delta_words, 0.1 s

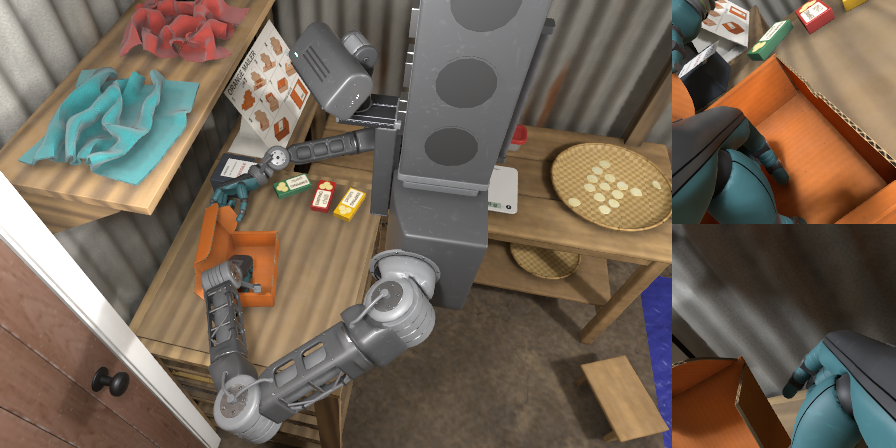R -326 1073 837, -16 35 -92, -99 -1 17, 40, tips 16 8 124, 15 83 126, 6 43 74, -10 40 66. L -265 1189 690, 0 100 1, -7 1 -100, 20, tips 15 -22 124, 15 -71 126, 7 -43 74, -10 -40 66. Base. Camera 1216, -1 80 60, 100 2 0

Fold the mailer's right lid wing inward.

R left 6 away 26 ccw 4 close 6t499506500i500500500m500500500r500500500 L right 4 down 13 near 2 tipaway 0 close 3t502497500i499499501m500500500r500500500
